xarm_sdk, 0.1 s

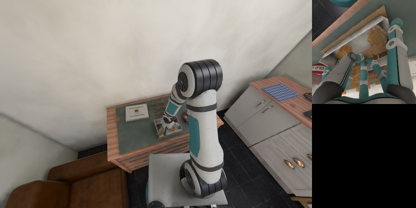R 442 81 80, 18 -2 -98, 93 34 16, 2, tips 0 -5 145, 94 -30 144, 6 9 148, -7 8 149, -101 -33 139. Base. Camera 19 185 899, 64 -2 -77, -3 -100 0
arm.set_servo_cartesian([442.5, 80.5, 79.6, 170.7, 4.5, 109.2])
arm.set_gripper_position(10)
arm.move_thumb(0.0, -5.4, 145.4)
arm.move_index(94.4, -30.5, 143.6)
arm.move_middle(6.2, 9.2, 147.8)
arm.move_ring(-6.6, 8.0, 149.2)
arm.move_little(-100.8, -32.7, 138.6)
base.move(0.0, 0.0, 0.0)

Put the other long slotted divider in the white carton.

arm.set_servo_cartesian([441.4, 81.6, 74.8, 170.7, 4.6, 109.2])
arm.set_gripper_position(0)
arm.move_thumb(0.0, 1.1, 141.6)
arm.move_index(98.2, -32.0, 140.6)
arm.move_middle(2.2, 3.7, 144.4)
arm.move_ring(-3.2, 2.4, 146.0)
arm.move_little(-101.0, -32.7, 138.4)
base.move(-0.1, 0.0, 0.0)
